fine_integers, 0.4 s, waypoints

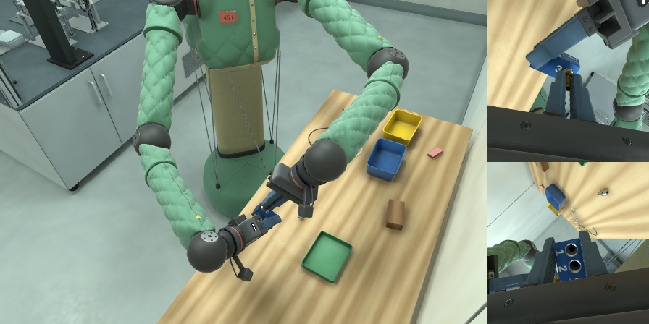R 942 -100 175, -43 81 -40, -23 -53 -82, 30. L 923 -100 233, -23 -53 -82, -35 -74 58, 7. Camera 1456 -234 967, -68 10 -73, 22 97 -7
94171,-9957,17512,-20382,-252,6087,2971,92337,-9975,23325,24737,-5536,-1491,735

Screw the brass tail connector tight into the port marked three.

94140,-9967,17594,-20337,-266,6075,59,92378,-10033,23271,24731,-5649,-1487,1735
